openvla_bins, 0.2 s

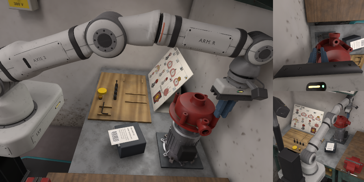R 277 74 544, -10 81 58, -99 -4 -12, 13. Base. Camera 637, 11 -81 -58

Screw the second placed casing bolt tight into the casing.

130 128 128 137 55 78 31 128 128 128
